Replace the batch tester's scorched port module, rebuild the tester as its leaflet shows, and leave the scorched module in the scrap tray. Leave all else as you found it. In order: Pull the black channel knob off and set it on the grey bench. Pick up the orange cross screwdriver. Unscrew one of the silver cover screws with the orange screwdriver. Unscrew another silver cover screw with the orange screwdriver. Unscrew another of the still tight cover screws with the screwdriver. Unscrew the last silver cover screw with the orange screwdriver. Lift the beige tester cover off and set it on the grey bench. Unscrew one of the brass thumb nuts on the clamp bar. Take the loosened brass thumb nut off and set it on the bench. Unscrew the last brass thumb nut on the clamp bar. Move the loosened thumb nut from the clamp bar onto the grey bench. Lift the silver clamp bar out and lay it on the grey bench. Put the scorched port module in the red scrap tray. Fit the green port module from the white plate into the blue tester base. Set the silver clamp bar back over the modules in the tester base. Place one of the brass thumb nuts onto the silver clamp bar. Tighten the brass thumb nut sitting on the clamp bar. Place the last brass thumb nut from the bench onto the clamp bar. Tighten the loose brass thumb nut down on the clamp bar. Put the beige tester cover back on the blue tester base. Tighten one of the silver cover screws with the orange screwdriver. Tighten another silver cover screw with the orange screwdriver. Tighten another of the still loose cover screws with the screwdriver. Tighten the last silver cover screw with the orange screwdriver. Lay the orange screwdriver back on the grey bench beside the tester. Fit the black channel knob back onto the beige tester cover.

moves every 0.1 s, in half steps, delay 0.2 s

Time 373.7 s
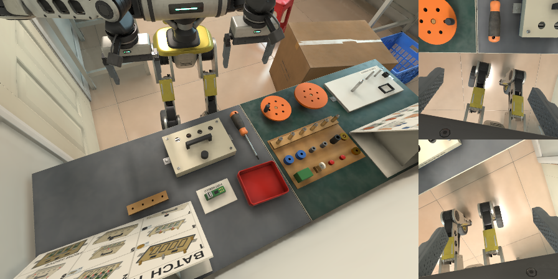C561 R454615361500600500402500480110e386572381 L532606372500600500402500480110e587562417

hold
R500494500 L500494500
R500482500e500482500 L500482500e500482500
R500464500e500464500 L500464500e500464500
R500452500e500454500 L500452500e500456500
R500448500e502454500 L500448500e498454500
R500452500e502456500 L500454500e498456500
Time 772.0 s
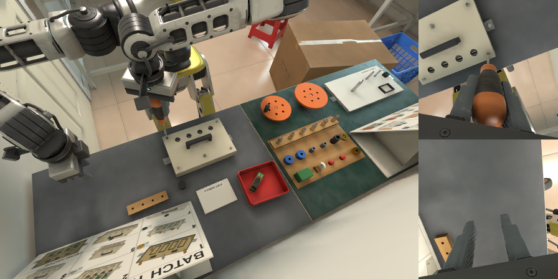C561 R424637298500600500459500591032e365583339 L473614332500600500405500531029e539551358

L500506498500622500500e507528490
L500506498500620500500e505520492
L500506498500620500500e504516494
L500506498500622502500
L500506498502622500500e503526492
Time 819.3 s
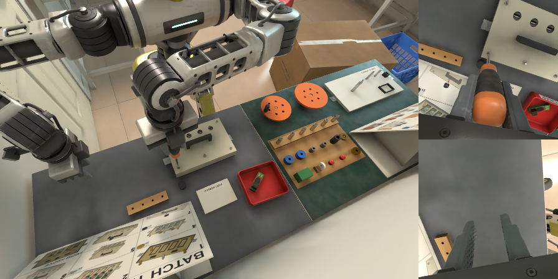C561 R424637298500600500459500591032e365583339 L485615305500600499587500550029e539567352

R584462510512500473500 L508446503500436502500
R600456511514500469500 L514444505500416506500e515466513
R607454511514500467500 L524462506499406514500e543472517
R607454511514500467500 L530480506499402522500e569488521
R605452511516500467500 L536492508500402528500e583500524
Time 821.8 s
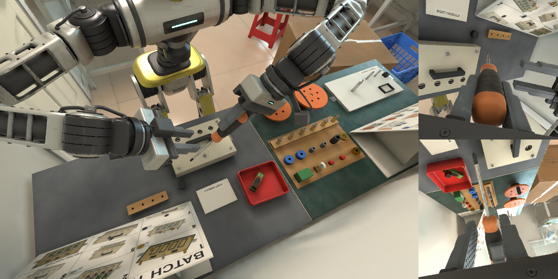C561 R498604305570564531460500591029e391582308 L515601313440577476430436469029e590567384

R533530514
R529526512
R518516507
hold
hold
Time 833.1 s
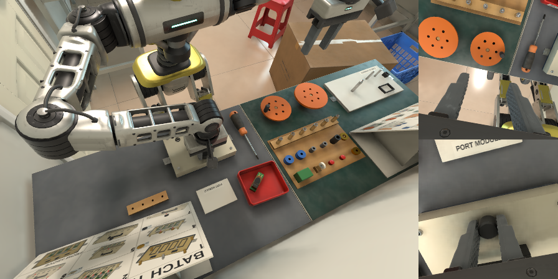C561 R504651317500600500409500459023e437580296 L573587366500600500409500460050e600560426

R500494500
hold
hold
R500494500500500500522
hold
hold
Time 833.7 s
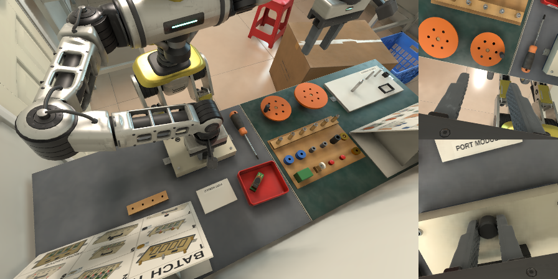C561 R504651317500600500409500459023e437580296 L573587366500600500409500460050e600560426

hold
R500486500
R500458500
R488434499500500500525e482462503
R468418498e464452506
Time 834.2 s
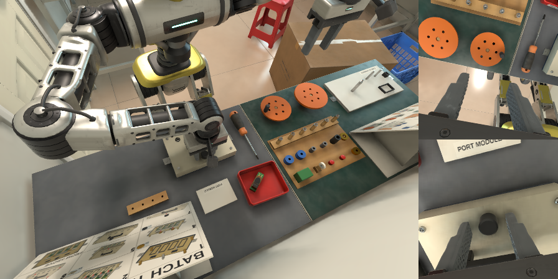C561 R504647317500600500409501459045e436579296 L573587366500600500409500460050e600560426

R442422496
R418438497
R402452493
R398456493
R406462494
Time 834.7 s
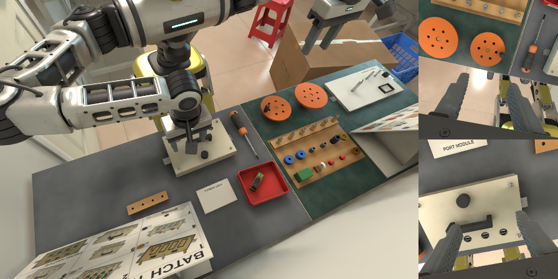C561 R490628316501600500409501459070e422570298 L573587366500600500409500460050e600560426

R420468495
R446478496
R476490498
hold
hold
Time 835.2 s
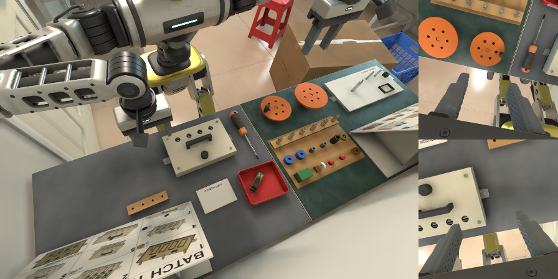C561 R470620315501600500409501459070e398570306 L573587366500600500409500460050e600560426

hold
hold
hold
hold
hold
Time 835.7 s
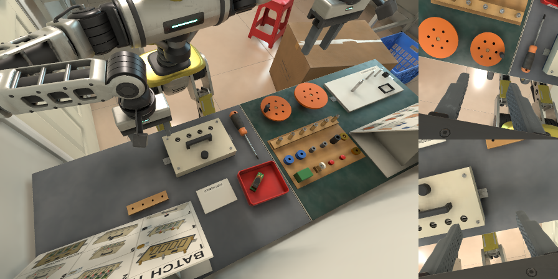C561 R470620315500600500409500459070e398570306 L573587366500600500409500460050e600560426

hold
hold
hold
hold
hold
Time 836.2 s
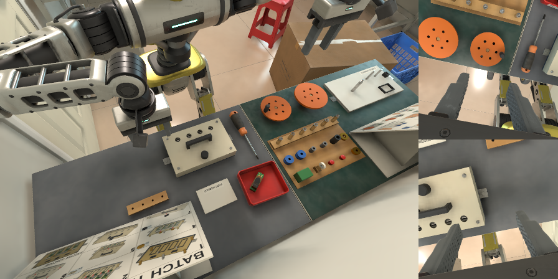C561 R470620315500600500409500459070e398570306 L573587366500600500409500460050e600560426

done
